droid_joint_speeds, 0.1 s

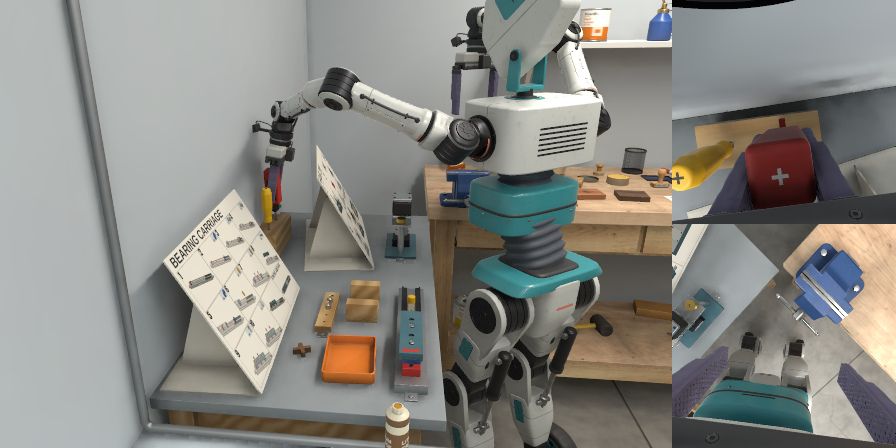R joints 140 20 -92 97 -41 98 -99, 304 -36 386, 0 0 -100, 0 -100 0, 128. L joints -42 127 18 75 -64 65 -124, 509 554 145, 10 16 -98, 81 -59 -1, 42. Torso joints 384. Base. Camera -956 1105 623, 83 -44 -34, -47 -88 -2

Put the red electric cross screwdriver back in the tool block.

[-0.01, -0.04, -0.01, -0.04, -0.01, 0.00, -0.01, 0.00, -0.07, -0.01, 0.02, -0.06, 0.02, -0.03, -0.04, 0.75, 0.000, 0.000, 0.000, 0.00]
